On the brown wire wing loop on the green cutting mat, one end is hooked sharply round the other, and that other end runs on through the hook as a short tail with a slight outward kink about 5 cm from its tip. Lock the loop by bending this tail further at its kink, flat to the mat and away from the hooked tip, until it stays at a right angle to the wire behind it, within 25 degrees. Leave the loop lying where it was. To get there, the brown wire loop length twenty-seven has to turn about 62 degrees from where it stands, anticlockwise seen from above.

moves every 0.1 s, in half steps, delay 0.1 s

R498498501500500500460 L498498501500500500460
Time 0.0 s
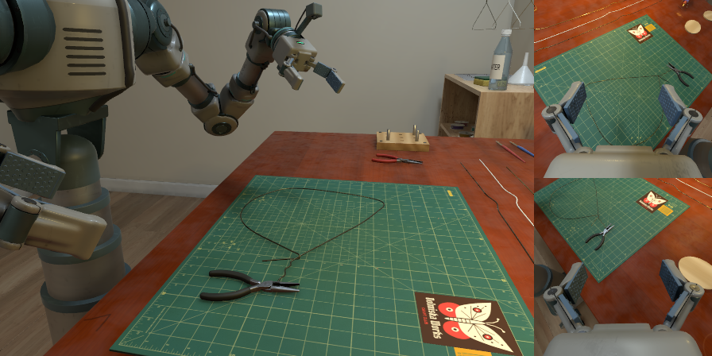C519 R465529318564555554561506421096e370549307 L525523451542554427419486443096e465550533

R507502502501504502460 L498502499502504499460
R522508507503510505460 L498508492504508499460
R542514510507520511460 L499516482508514498460
R559522514508528516460 L497524474512520497460
R567526518508530516475 L496528470514524498463
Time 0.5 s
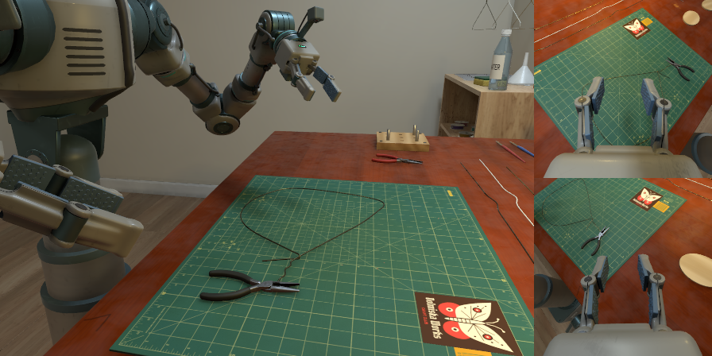C519 R472532319566557549552513415036e371548305 L525526448537556426414490449044e467550533

R568526522508532516500 L498528468512526499500
R567526526506532517500 L498528468512526497500
R568524530505532517500 L496528468510526497500
R564524533504530515500 L496528470510526497500
R561524538504530515500 L496528470510526497500
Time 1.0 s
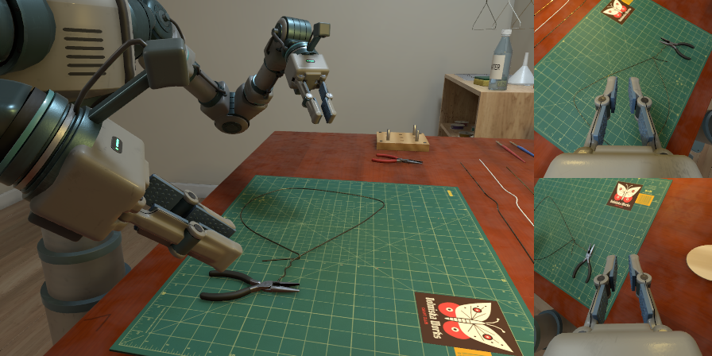C519 R491540326567566534523525406016e382539293 L525535439520564426405496470016e474548529

R557522543502530514500e593466461 L496526470510526497500
R554522548500530515500e610504486 L496528470508528498500
R551520553500530515500e622546516 L498528469508528498500
R546518558499528513500 L498526469505528497500
R539518564497528513500 L496526470505526497500
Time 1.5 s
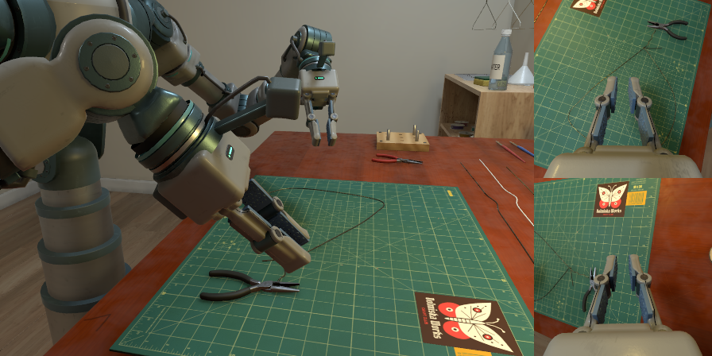C519 R506548338564575516493527404016e407536287 L525543430503570429400499495016e482549522

R534516568495528512500 L496528470506526498500
R527514572494526510500 L496528470506528498500
R520514576494526510500e605524564 L496528470504528499500
R512514578494526510500e601500554 L496528470502528499500
R506514577492526510500e596488552 L496526470502528499500
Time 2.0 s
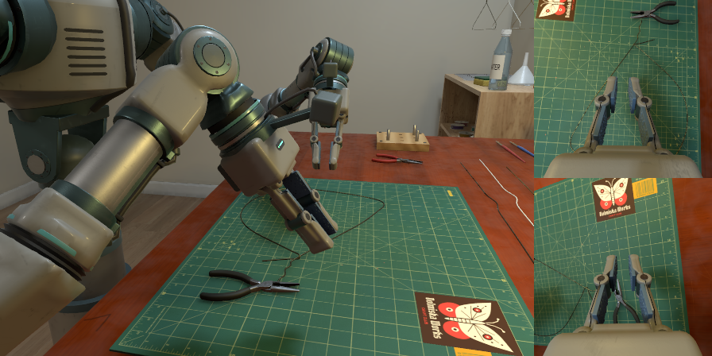C519 R515554358556583495464519409016e444549306 L525553420484573434403500524016e489551511

R499516575492526508500e589484556 L496526470501528498500
R495516576491524506500e588472552 L498528469501528498500
R489518577491524506500e599434538 L498528469500528500500
R485520576491524504500e608396534 L496528468500526500500
R481526571490524503500e603388548 L496528470500526500500
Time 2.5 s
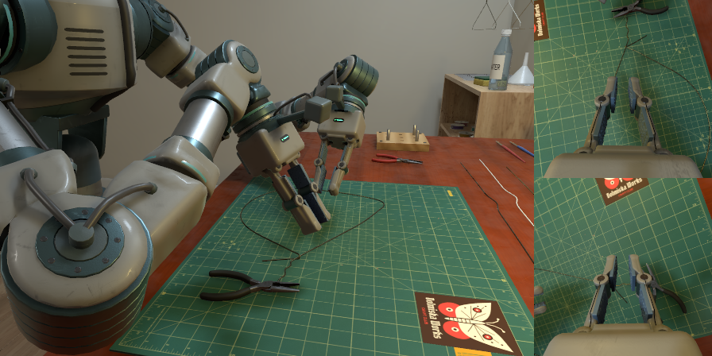C519 R514559377549584477444510417016e464541316 L524560413468574440411500547016e493551502

R476530568490526503500e590404568 L496528470500528500500
R475532562491524504500e571428581 L497526472498526501500
R475530554490522503500e550450582 L497524474498524501500
R478526541492518500500e532470568 L496520478498520501500
R483522529496514499500e521482550 L496514485498514501500
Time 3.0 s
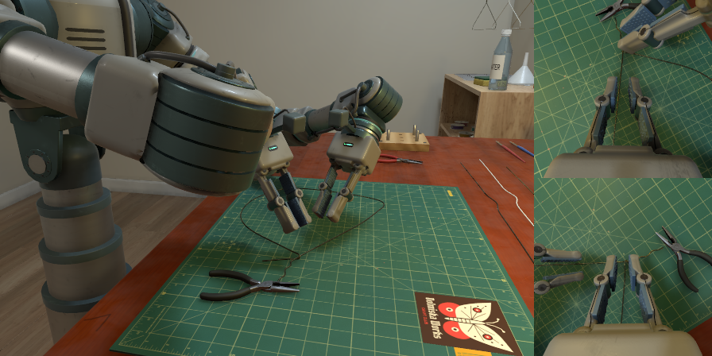C519 R509567393541581458427501431016e486519335 L524568405454573449425500567016e497551491

R488514516498508501500e512490530 L497508490500508500500
R493504506e505494511
Re500498500
hold
hold
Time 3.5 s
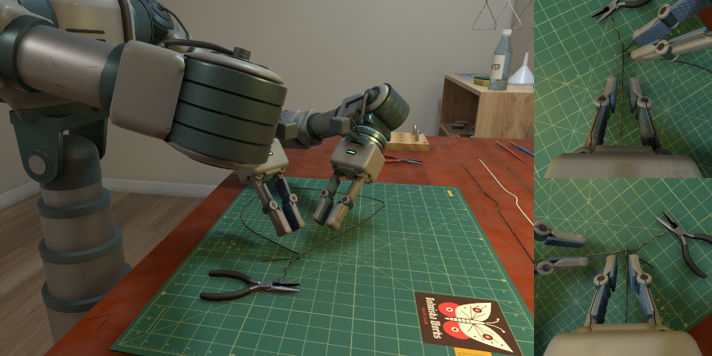C519 R507570396539580454424500435016e489516343 L524570404451572451429500570016e499551487

hold
hold
R498494499 L496494499
hold
L498496499
R498498499
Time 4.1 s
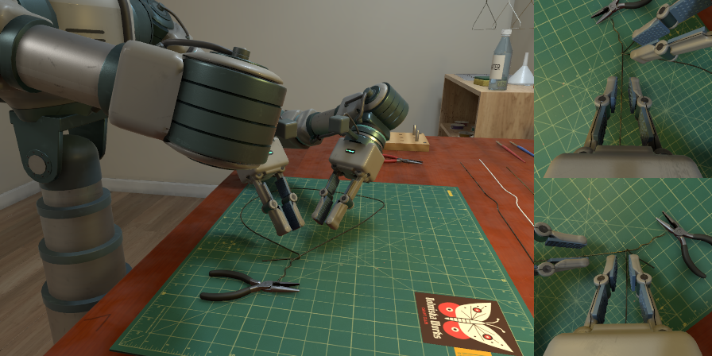C519 R507570396539580454424500435016e489516343 L524570404451572451429500570016e499551488

hold
R497500497 L498500499
R495512489500502500500e500490494 L498510499498498501500
R494526483e502482493 L495522497
R495528489e503486497 L498526499
R497524495e503492503 L498522499
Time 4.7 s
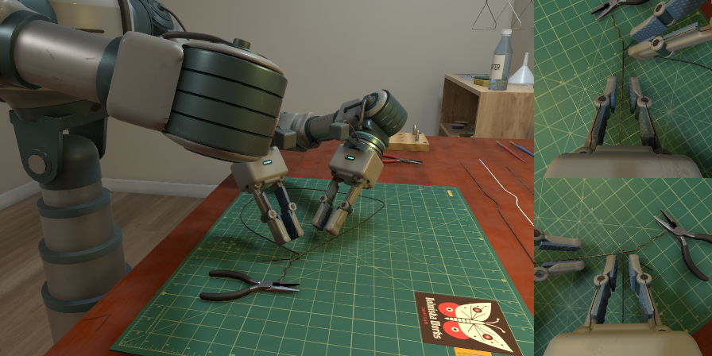C519 R507574394539580454423500436016e489514342 L524573403452572450428500570016e497552488

R498516499e503490503 L498514499
R498512501e503492503 L498506499
Re501496502
R498502499502500499484
hold
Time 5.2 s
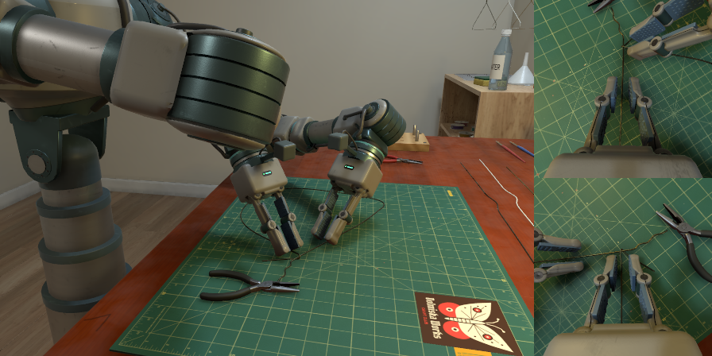C519 R506577393539580453423500436015e490512343 L524576403452572450428500570016e496553488

hold
hold
hold
R500496500
R500490500500500500500e504484501
R499484498e507472504
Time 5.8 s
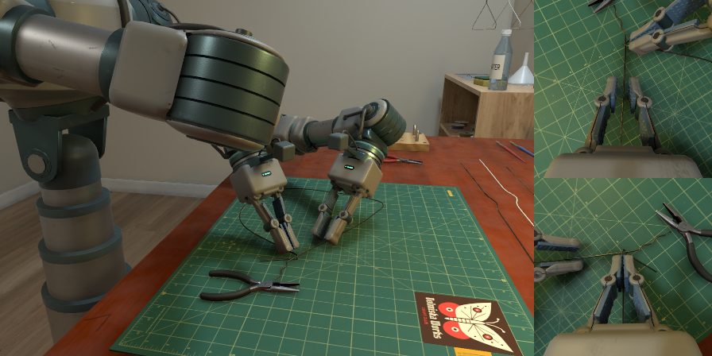C519 R506577393539580454423500436001e490512343 L524576403452572450428500570016e496553488

R498480499e506468500
R498484499e502480501
Re501494502
hold
L498498499500500500484
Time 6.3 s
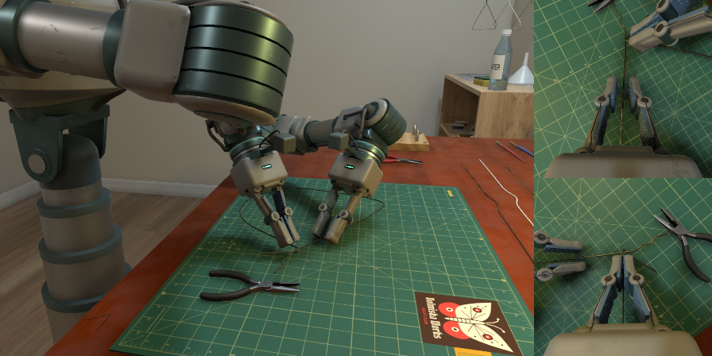C519 R507574393539580454423500436001e491506344 L524576404452572450428500570016e496553488

hold
hold
hold
R498498499500500500510
hold
hold
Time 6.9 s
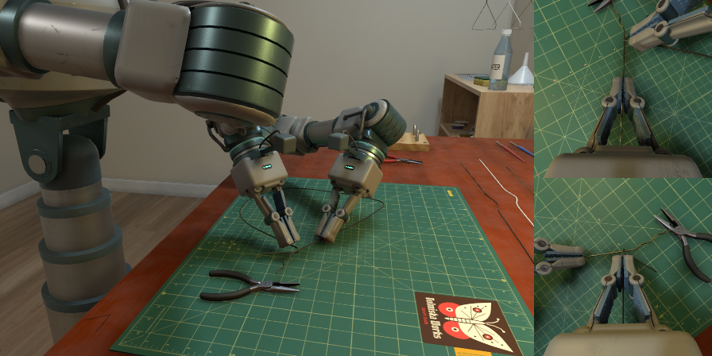C519 R507575393538580454423500436001e491506344 L524577403452572450428500570001e496553488

hold
hold
hold
hold
hold
R498494501502500499500
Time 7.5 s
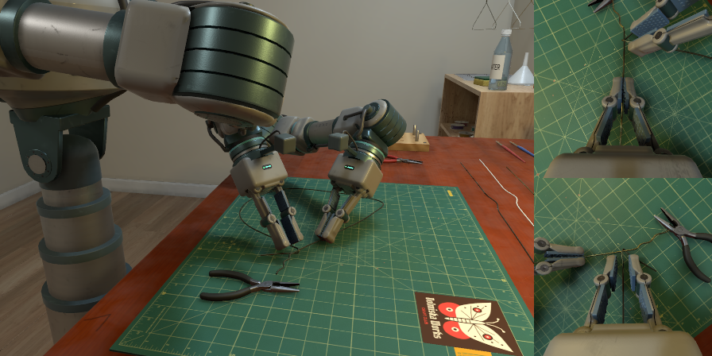C519 R507575393538580454423500436016e491507344 L524577403452572450428500570001e496553488

R499484498507504502500e499484490
R499476496512510507500e499468480
R497472490520516511500e494466462
R498474484526520514522e486482446
R495484472528520513500e478498429
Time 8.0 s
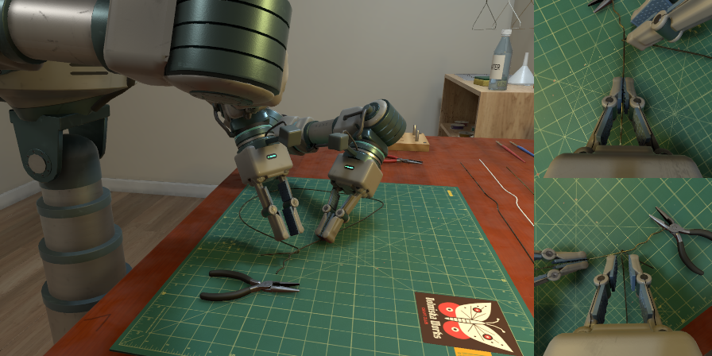C519 R507569392528588462417503445016e490501336 L524577404452572450428500570001e496553488

R495494464528520513500
R492500461529520515500
R494502460529522515500
R492504461527522516500
R493506465526520514500
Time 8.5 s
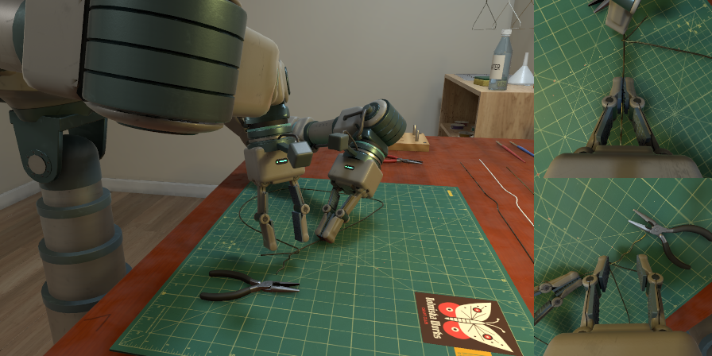C519 R505570383511598481408503461038e482503319 L524577403452572450428500570001e496553488

R495506472528520513500
R497504480526518514500
R497502490515512509500
hold
hold
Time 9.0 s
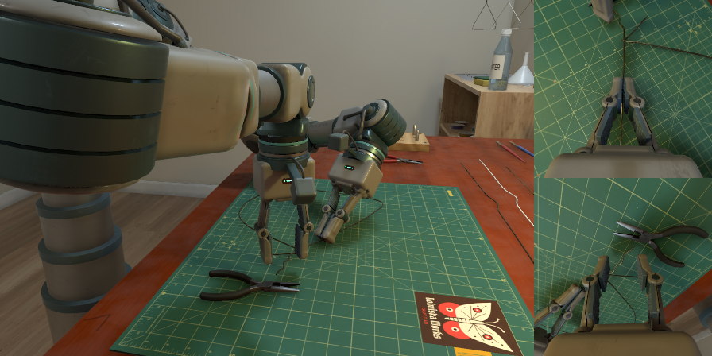C519 R505571378500600500403500476038e472507306 L524577403452572450428500570001e496553488

hold
hold
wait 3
R496510501
R494524500
R493526498
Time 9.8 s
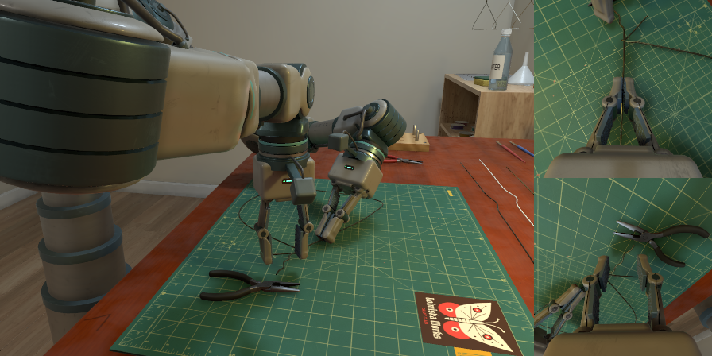C519 R505572378500600500403500476038e472508306 L524577403452572450428500570001e496553488

R498518499500502500480
hold
R498500501
hold
R498498501500496500500
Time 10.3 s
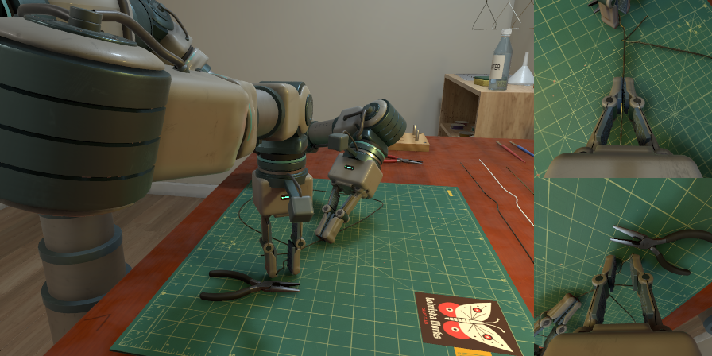C519 R504577377500600500403500477019e472510306 L524577403451572450428500570001e496553488

R500496500500486500500
R504496499500474500500
R508498500500460500500e505488503
R509498502502448499500
R509496502502444499500
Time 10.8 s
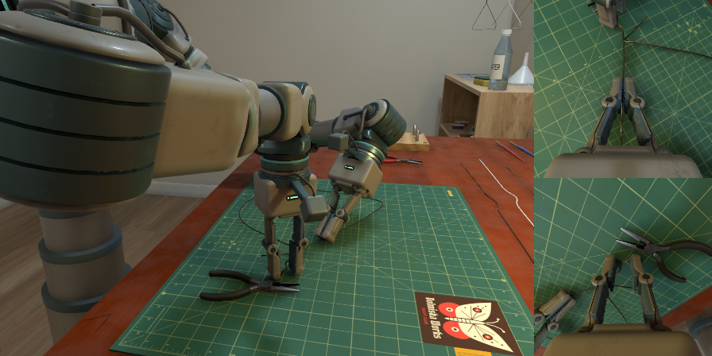C519 R505577377500600500408500460020e472509306 L524577404452572450428500570001e496553488

R509496504500442500500
R510496508500442500500
R509496510502440499500
R507496513502440499500
R505498513502440499500
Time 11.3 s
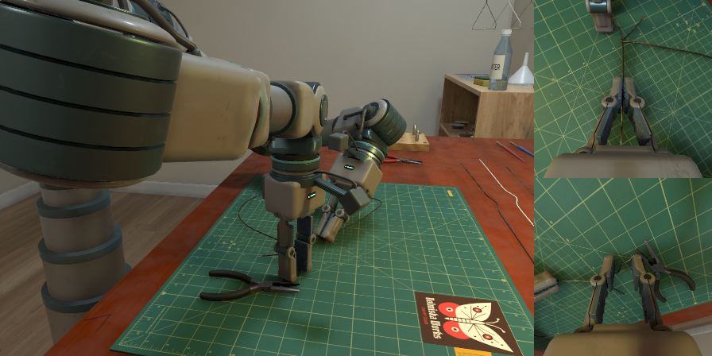C519 R509577377500600499438500422023e474507308 L524577404451572451428499570001e496553488

R505498513502438501500
R506496515502438501500e511492512
R504496515502440499500e511490512
R502496516502442499500e512492513
R500496515502448499500
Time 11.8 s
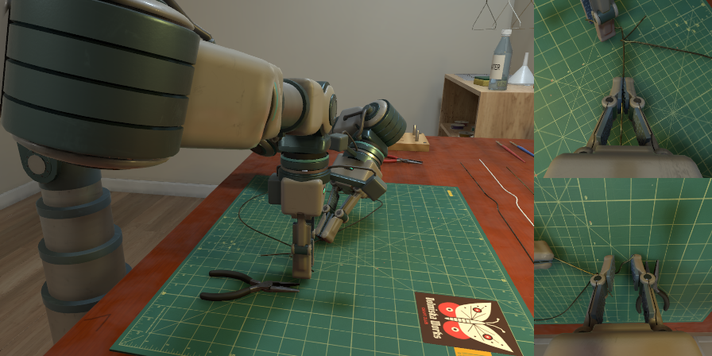C519 R512577378500600500483500401023e476505310 L523577404451572451429499570001e496553488

R499496513501460502510
R496498507501488502500
R492498502502516499500
R491498496502532499497
R492496494502536499500
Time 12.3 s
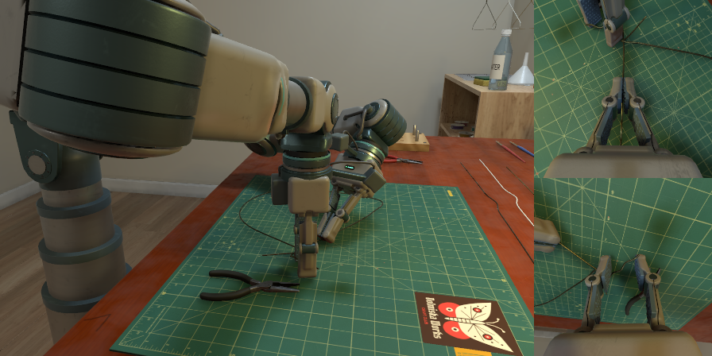C519 R512577380500600500498500400033e477505311 L524577404452572450428500570001e497553488

R495496495500524500500
R496496499500510500500
hold
R498498501
hold
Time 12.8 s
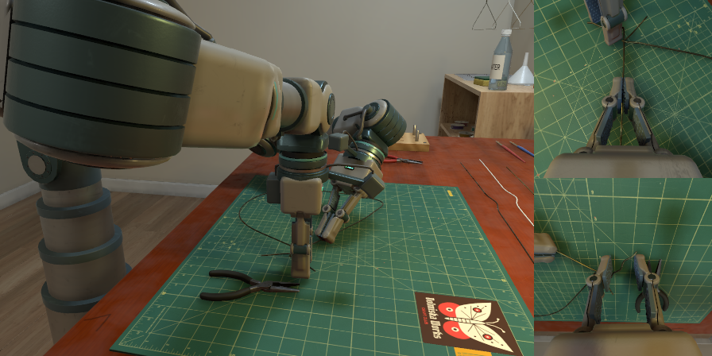C519 R511577379500600500483500401030e476505310 L524577403452572450428500570001e496553488

hold
hold
L498496501500500500516
hold
hold
L498498501
